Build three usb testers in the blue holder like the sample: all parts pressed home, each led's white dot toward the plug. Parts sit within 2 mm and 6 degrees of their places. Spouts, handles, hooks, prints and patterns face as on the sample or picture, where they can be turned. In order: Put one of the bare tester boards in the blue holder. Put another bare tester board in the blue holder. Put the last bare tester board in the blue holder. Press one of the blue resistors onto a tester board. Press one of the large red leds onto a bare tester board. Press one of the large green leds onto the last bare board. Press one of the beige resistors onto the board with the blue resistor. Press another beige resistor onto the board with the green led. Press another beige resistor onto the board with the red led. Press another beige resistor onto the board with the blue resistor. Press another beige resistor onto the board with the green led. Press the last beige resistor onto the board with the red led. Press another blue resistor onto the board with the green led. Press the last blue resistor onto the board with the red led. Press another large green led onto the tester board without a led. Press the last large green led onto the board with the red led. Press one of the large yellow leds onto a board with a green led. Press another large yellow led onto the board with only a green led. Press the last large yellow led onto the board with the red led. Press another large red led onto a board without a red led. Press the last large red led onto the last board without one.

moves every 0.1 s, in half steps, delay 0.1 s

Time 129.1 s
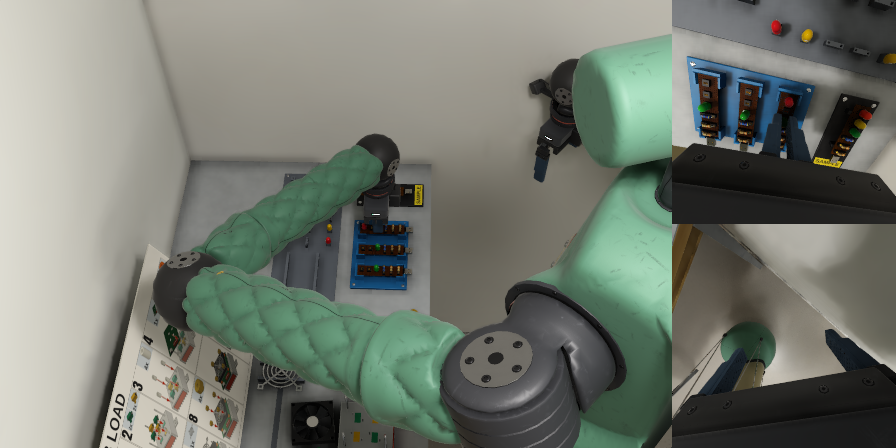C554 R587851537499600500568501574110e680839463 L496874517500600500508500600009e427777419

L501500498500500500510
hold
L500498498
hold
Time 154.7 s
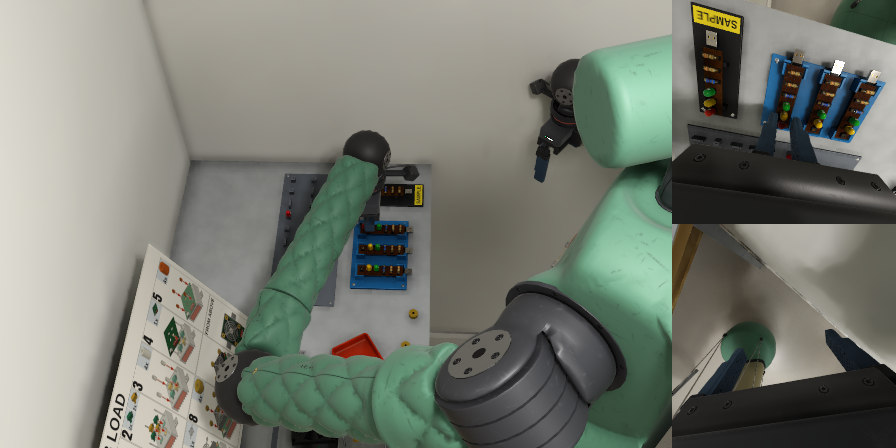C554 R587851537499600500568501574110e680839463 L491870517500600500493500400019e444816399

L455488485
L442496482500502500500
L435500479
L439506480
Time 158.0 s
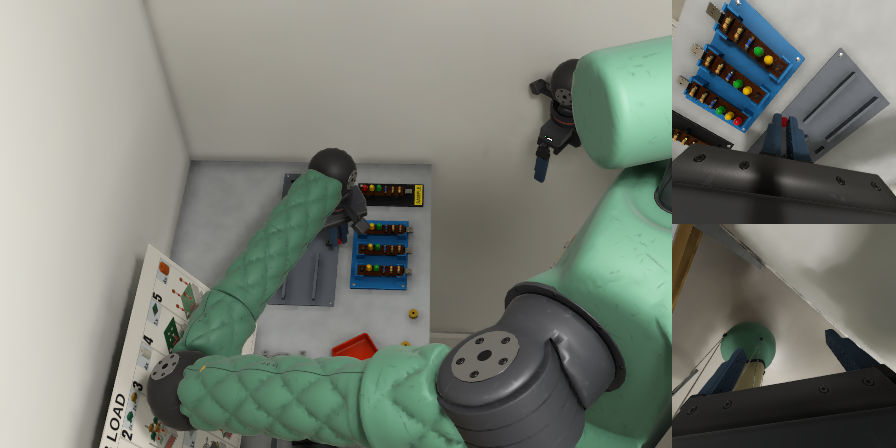C554 R587851537499600500568501574110e681839463 L477868503500600500402500481009e423796390

L519496477500604500497e481460513
L518498475498606500497e481460515
L520498474498606500497e484460517
L519496477500604500497e485462516
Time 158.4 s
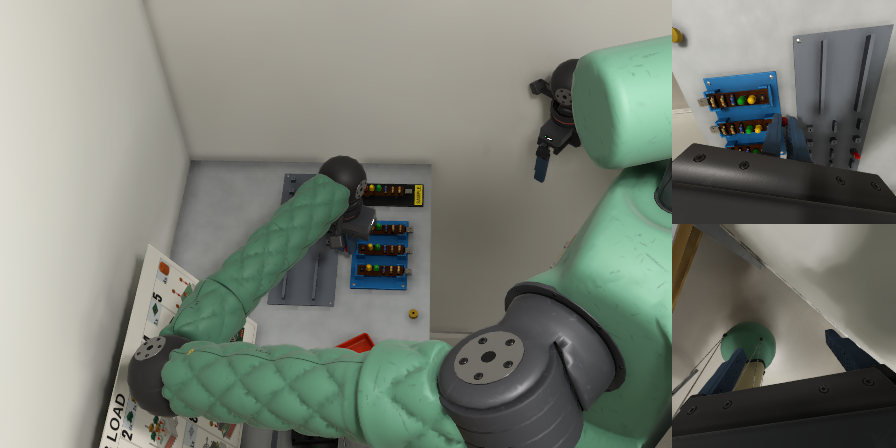C554 R587851537499600500568501574110e681839463 L481868498499600500417499556009e418787392

L521496476500604498497e485460516
L520500474500604500500e488462517
L517502479500592500497e492468518
L516506482500580500500e494472518
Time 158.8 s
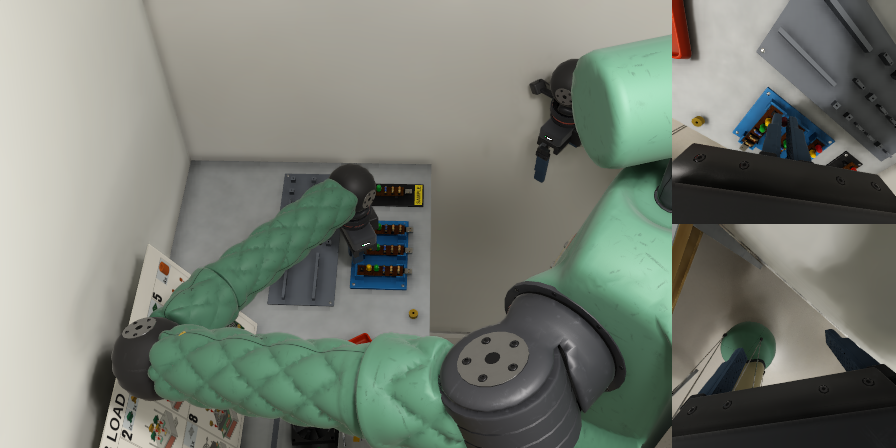C554 R587851537499600500568501574110e681839463 L485868494500600500478499597009e415779395

L511506485500556500497
L506502490500534500497
L502500493500518500500
hold
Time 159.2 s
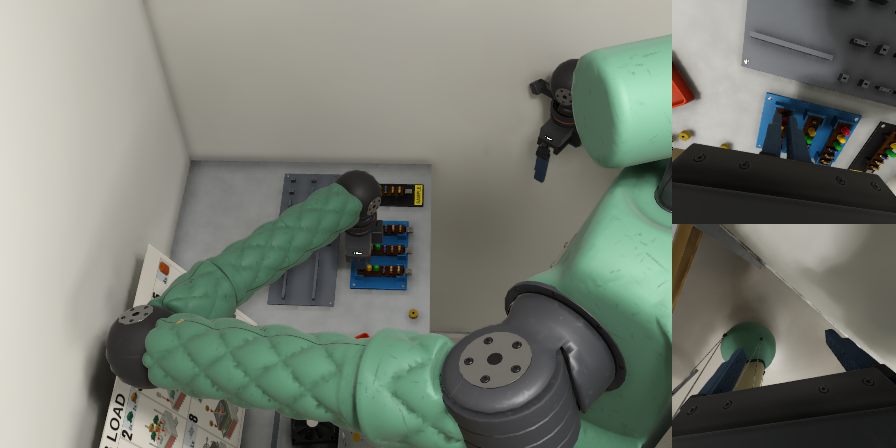C554 R587851537499600500568501574110e681839463 L487869492500600500508500600009e414776396

hold
L501506498
L501514498
L501514498
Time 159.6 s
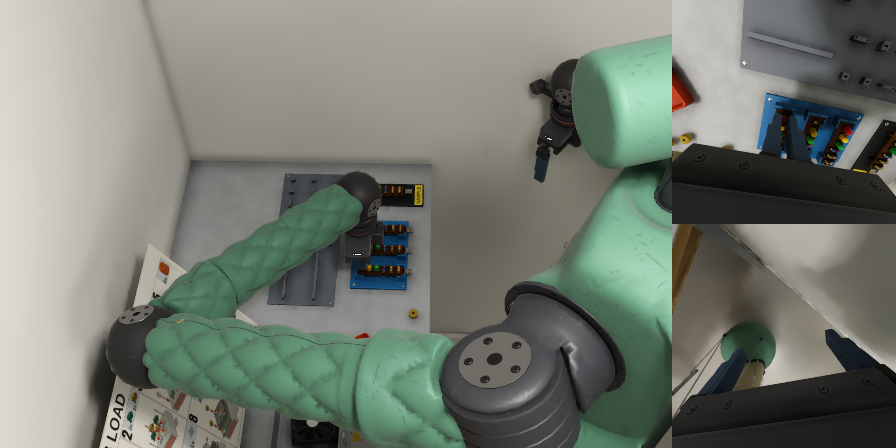C554 R587851537499600500568501574110e681839463 L487871492500600500508500600009e415777396

L501510498
L499508496
L499506496
hold
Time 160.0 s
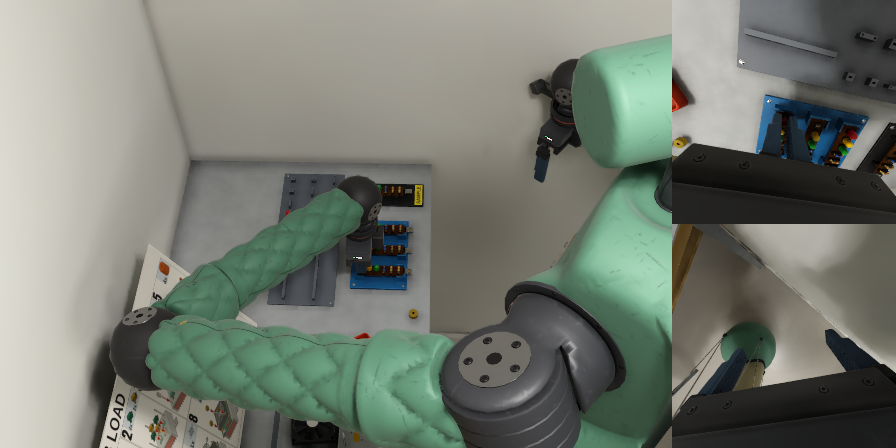C554 R587851537499600500568501574110e681839463 L487873492500600500508500600009e415778396

hold
L500510498
L500518498
L500518498
L500516498
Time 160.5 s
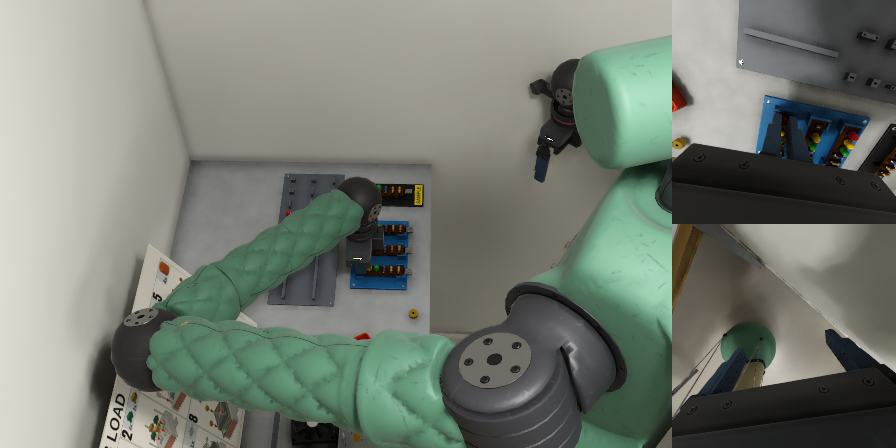C554 R587851537499600500568501574110e680839463 L487874492500600500508500600009e416778396

L500508498
L500500498
hold
L501500496500500500500
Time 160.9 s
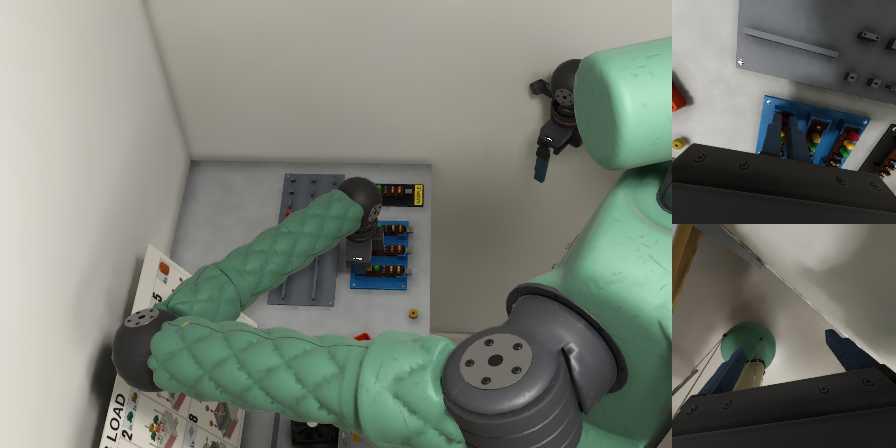C554 R587852537499600500568501574110e680839464 L487874492500600500508500600009e415778396

hold
hold
L501500498500500500510
L500498498
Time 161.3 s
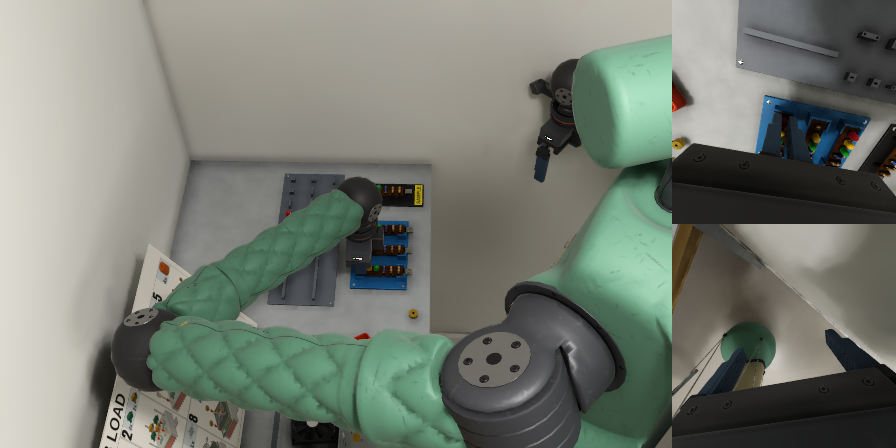C554 R587851537499600500568501574110e681839463 L487874492500600500508500600009e415778396

hold
hold
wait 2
L501496496
L501488496
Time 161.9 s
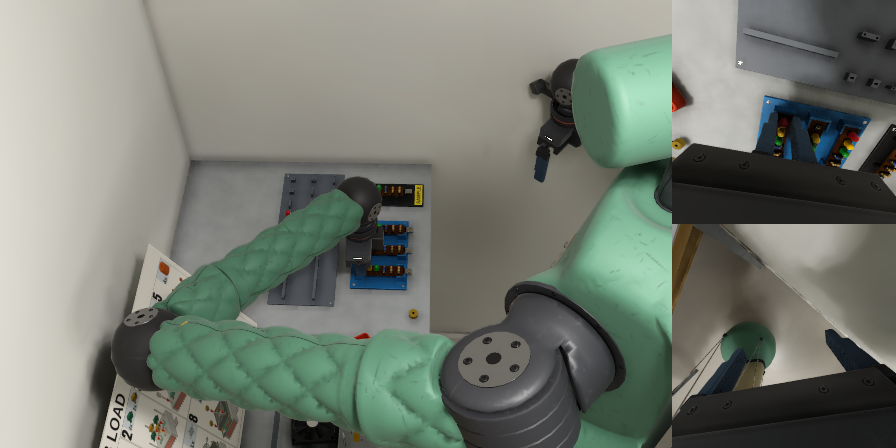C554 R587851537499600500568501574110e681839463 L487874492500600500508500600019e415778396

L500480498
L493476506
L483476515
L466480529
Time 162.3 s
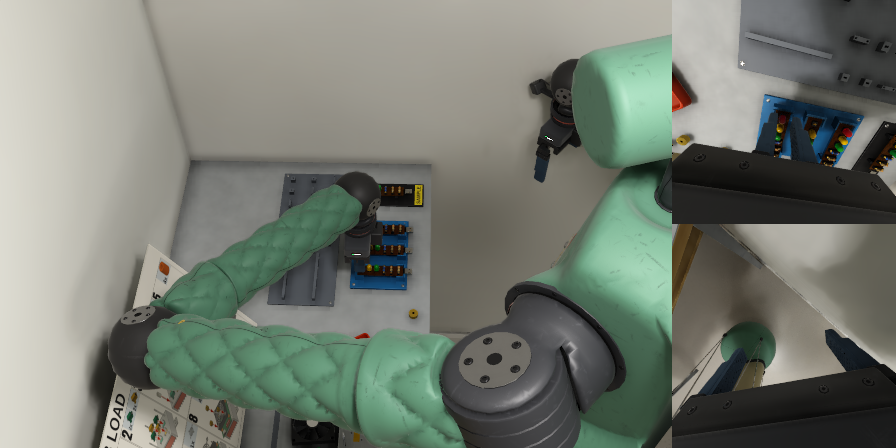C554 R587851537499600500568501574110e681839463 L486870493500600500508500600019e415777396

L453486543
L440492556e505486528
L433496562e508486533
L430496567e513492536
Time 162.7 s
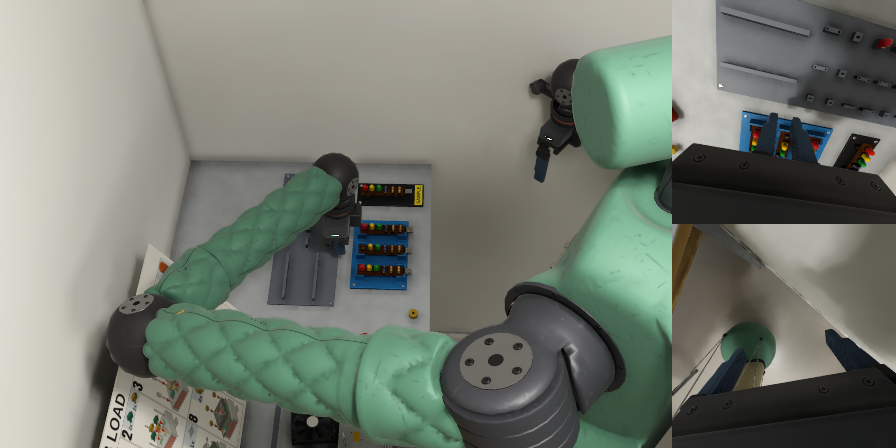C554 R587851537499600500568501574110e681839463 L475868504500600500508500600019e415774399

L430496565e515494535
L429498563e518496539
L430500565
L438506557
